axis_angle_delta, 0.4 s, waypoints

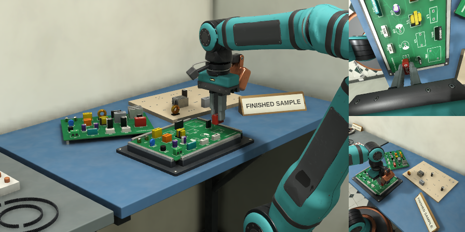R 308 -81 76, 0 0 -100, 100 -8 0, 15. Base. Camera -585 1161 601, 61 -72 -33, -77 -64 -1

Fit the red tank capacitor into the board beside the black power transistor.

position: 0.0 0.0 -1.9; rotation: -0.43 -0.85 -0.30 0.1; gripper: 1.0
base: 0.0 0.0 0.0
